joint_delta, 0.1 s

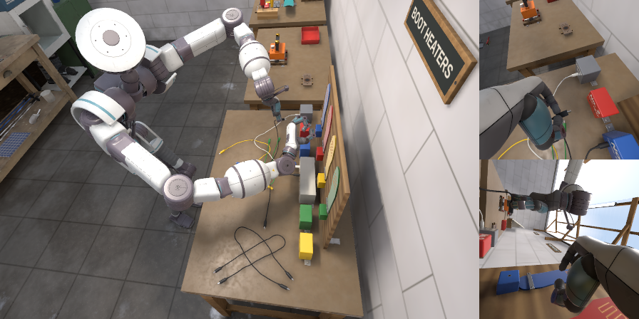R joints 100 20 -87 66 23 43 -3, 899 190 258, 64 76 -6, -61 55 57, 10, tips 24 36 133, 26 80 136, 9 55 93. L joints 134 54 -119 111 -100 83 -5, 710 308 130, 37 -29 -88, 33 -85 42, 0, tips 25 -45 133, 27 -70 135, 9 -56 79. Torso joints 445. Base. Camera 1019 -695 1127, -32 54 -78, 92 38 -11

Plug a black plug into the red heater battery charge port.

R501483496498507486484499t500500500i500500500m500500500 L463497476451466449476500t502489494i503512493m500500500 T498 B500500500
